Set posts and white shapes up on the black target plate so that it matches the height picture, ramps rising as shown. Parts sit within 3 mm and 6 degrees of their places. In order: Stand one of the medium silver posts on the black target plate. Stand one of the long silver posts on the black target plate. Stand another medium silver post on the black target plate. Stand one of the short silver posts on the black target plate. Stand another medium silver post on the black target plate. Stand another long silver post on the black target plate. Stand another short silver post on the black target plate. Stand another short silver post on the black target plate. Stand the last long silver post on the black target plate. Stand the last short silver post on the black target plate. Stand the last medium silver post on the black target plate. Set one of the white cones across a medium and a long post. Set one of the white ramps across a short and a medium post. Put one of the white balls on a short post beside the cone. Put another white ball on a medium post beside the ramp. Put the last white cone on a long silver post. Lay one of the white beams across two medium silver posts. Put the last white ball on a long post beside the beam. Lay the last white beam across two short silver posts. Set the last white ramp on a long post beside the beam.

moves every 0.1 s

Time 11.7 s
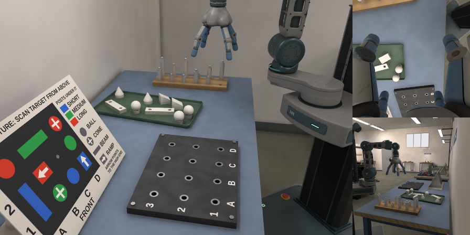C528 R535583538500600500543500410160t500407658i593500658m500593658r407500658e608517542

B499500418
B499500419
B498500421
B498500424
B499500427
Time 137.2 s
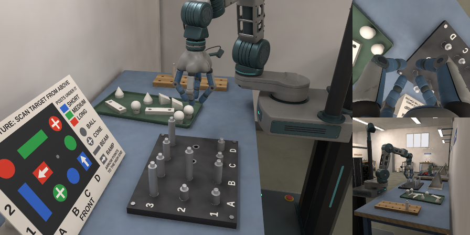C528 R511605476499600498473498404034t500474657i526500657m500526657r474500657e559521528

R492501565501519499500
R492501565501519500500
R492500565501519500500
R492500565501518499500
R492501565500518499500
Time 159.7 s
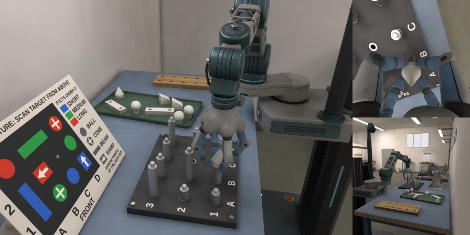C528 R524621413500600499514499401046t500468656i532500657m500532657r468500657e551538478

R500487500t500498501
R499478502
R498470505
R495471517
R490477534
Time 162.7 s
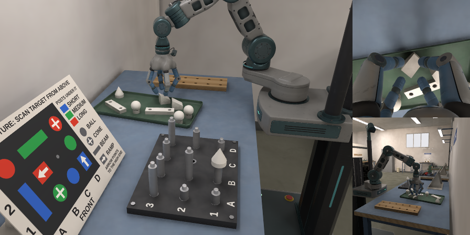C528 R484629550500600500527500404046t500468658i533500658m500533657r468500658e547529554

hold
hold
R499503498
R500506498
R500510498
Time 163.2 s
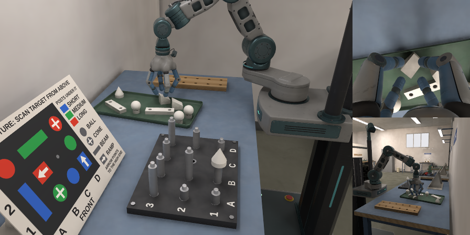C528 R484629549500600500527500404046t500468658i533500658m500533657r468500658e547529554

R500511499
R500512500
R500511500t500505500i495500500m500495500r505500500
R500509500
R500506500i495500500m500495500
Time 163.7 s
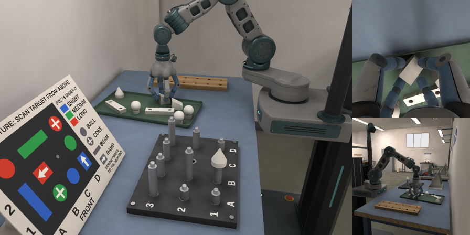C528 R484635549500600500527500404040t500471658i530500658m500530657r471500658e544531554

Rt500503499i496500499m500496499r505500499
R500500499t500506498i491500497m500492497r509500497
R499500497t500501500i499500500m500499500r501500500
R498500495t500499501m500501501r499500500
R498500494
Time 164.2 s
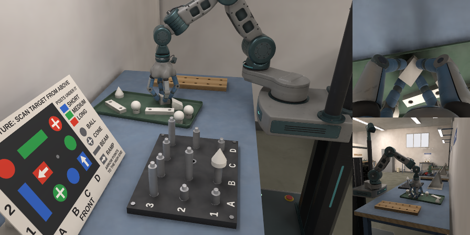C528 R484636548500600500527500404033t500474657i527500657m500526657r473500658e544531553

R498501494
R498501494
R498500495t500494500i506500500m500506500r495500500
R499500497t500491500i511500500m500509500r492500500
Ri513500500r492500500
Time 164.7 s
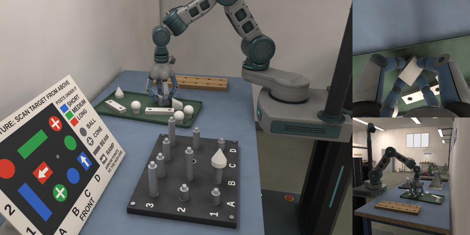C528 R483636545500600500527500404043t500468658i531500657m500531658r469500658e543532552

Ri508500500
R500500500i501500500
hold
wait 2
R501500501
R502501501
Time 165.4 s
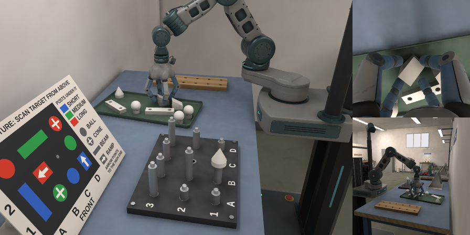C528 R483636545500600500527500404053t500464658i536500657m500536658r464500658e543532552

R503502502
R502504502
R501506501
R500507500
R500506500
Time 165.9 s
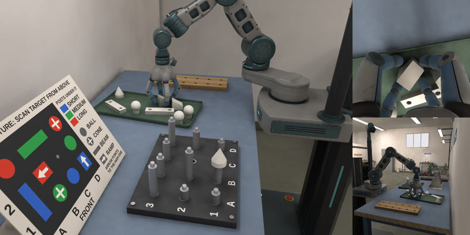C528 R484639546500600500527500404053t500464658i536500657m500536658r464500658e542532552

R500505500
hold
hold
R500501500t500505500i495500500m500495500r505500500
hold
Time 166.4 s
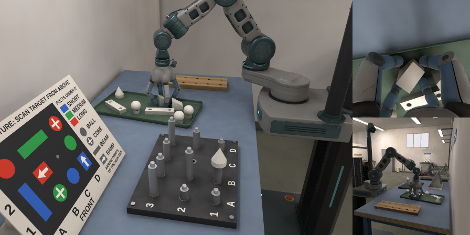C528 R484640546500600500527500404049t500466658i534500657m500534658r466500658e542532552

Rt500506500m500495500r505500500
Rt500506500i495500500m500495500r505500500
Rt500506500i495500500m500495500r505500500
Rt500506500i495500500m500495500r505500500
Rt500506500i501500500m500495500r500500499
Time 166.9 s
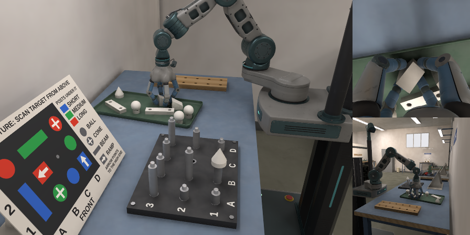C528 R484639546500600500527500404034t500474658i530500658m500527658r470500658e542532552

Rt500506500m500495500
Rt500501499m500495500r500500499
Rt500504498i493500498m500496498r506500498
Rt500508496i486500496m500488495r514500496
Rt500513494i480500492m500483491r520500492
R500500500t500514494i480500492m500482491r520500492
R500495500t500513494i481500492r519500492
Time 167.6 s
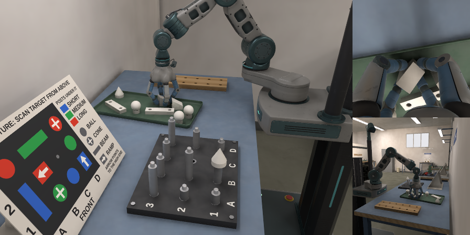C528 R484640546500600500527500404029t500476657i529500657m500524657r472500657e542532552

R500488500
R500477500
R501469498
R506467489
R512470478
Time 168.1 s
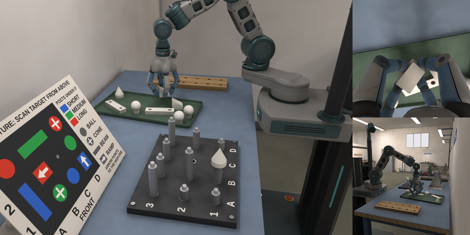C528 R484628544500600500527500404028t500477657i529500657m500524657r472500657e548528552

R520476463501502500500
R525482453500505500500
R528488448500507499500
R528492447500509499500
R528495446500510499500
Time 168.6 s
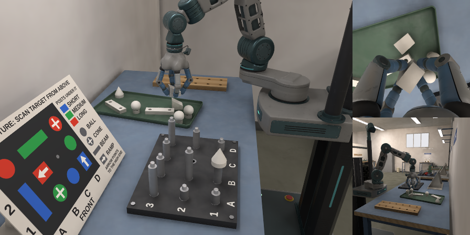C528 R497619520499600501518501402028t500477657i529500657m500524657r472500657e558523544

R529496445500510499500
R529496446500510500500
R529496446499510500500
R529496446499510499500
R528496447499510499500e499502481
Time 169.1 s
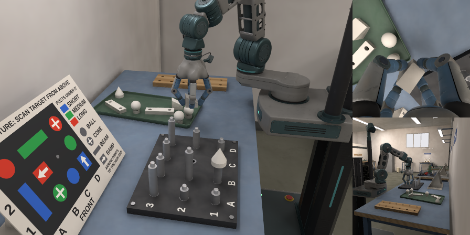C528 R512617492499600501499501400028t500477657i529500657m500524657r472500657e561521534

R528496446500510500500e498503478
R529496447500510500500
R529498446499509499500
R527502447499507499500
R524508454499504500500
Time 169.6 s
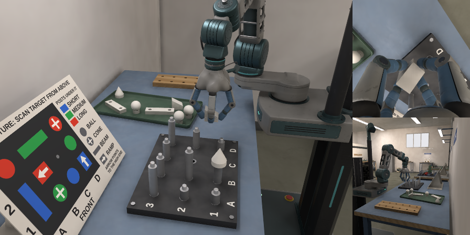C528 R526616463500600501482501402028t500477657i529500657m500524657r472500657e560523520

R520514463500502500500
R513517477
R506517490
R501510498t500512495i481499492m499482492
R500503500499500500500m499482492
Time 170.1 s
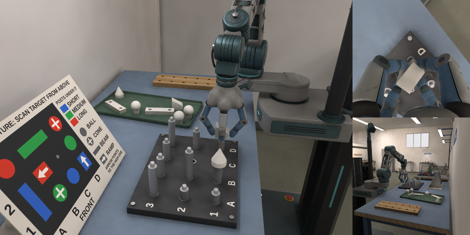C528 R532623452500600501480501402028t500477657i529500657m500524657r472500657e558525510

Rm499482491
Rm499482491
Rm499482491
R500500501m499482491
R500501501i480499491m498482491
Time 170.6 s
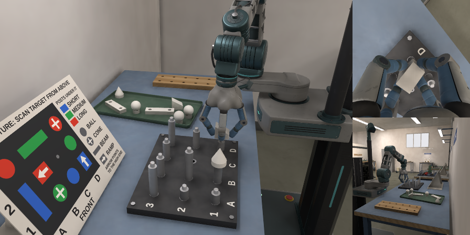C528 R532623452500600500480500402028t500477657i529500657m500524657r472500657e558525510

R500502501499501500500i480499491m498482491
R500502501m498482492r518499493
R500502501i481499492m498482491r518499493
R500504500i481499492m498482491r518499493
R500506500i481499492m498482491r518499493
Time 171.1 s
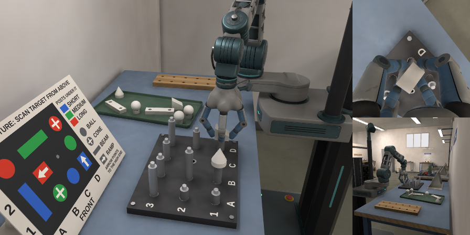C528 R532625452500600500479500402028t500477657i529500657m500524657r472500657e558525510

R500506501i481499491m498482491r518499492
R500506501i481499491m498482491r518499492
R500506500i481499491m498482491r518499492
R500505500i481499492m498482491r518499492
R500503500i481499492m498482491r518499492
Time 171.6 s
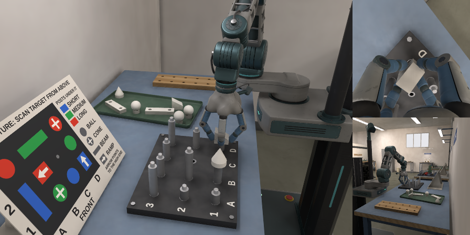C528 R532628452500600500479500402028t500477657i529500657m500524657r472500657e558526509

Ri481499492m498482491r518499492
R500501500i481499492m498482491r518499493
Ri481499492m498482491r518499493
Ri481499492m498482491r518499493
Ri481499492m498482491r518499492
Rt500509496i485499494m498486493r514499494
Rt500503499i495500498m499495498r505500498
Rt500499500i501500500m500501500r499500500
Rt500497500i503500500m500503500r497500500
Rt500495500i505500500m500505500r495500500
Rt500488500i510500500m500511500r490500500
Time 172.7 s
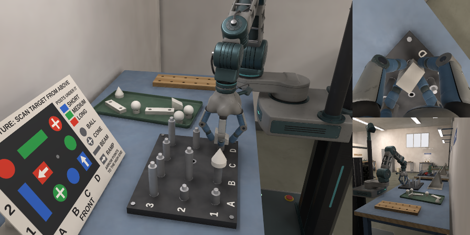C528 R532628452500600500479500402035t500473657i532500657m500527657r469500657e557526509

Ri508500500r493500500
Rt500493500i502500500m500507500r498500500
R500498500t500499500i498500500m500502500
R500491500
R499483501
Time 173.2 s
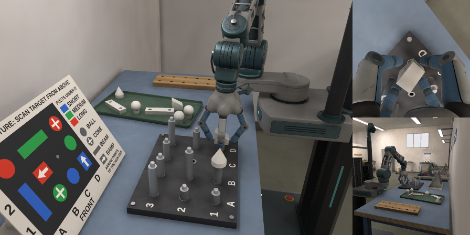C528 R532628452500600500479500402053t500464658i537500657m500536657r464500657e558526509

R498475503
R495470508t500501500i499500500m500499500r501500500
R487473521500499500500t500504499i494500499m500494499r506500499
R478481535500497500500t500501500i499500500m500499500r501500500
R470490546500494500500i499500500
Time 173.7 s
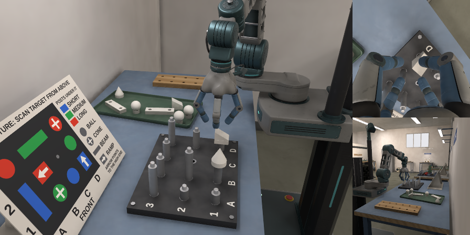C528 R528615458500600499481499402048t500466657i534500657m500533657r467500657e560522520

R467497550500492500500
R466502552501491500500
R466505552501490500500
R466509551501490500500
R467512550500491500500
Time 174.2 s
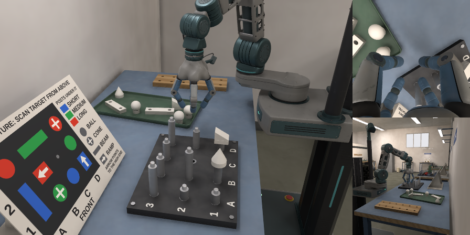C528 R511615485500600499496499400050t500466657i534500657m500534657r466500657e559522533

R471517544500494500500
R478521535501497501500
R486521521501499501500
R494518509
R498511503
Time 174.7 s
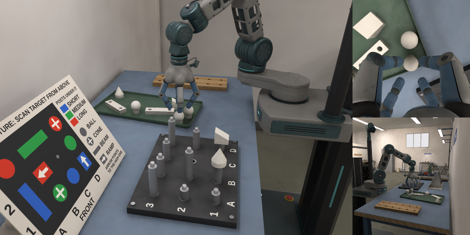C528 R500624503501600499504499400050t500466657i534500657m500534657r466500657e553524536

hold
hold
hold
R501503498
R501507498
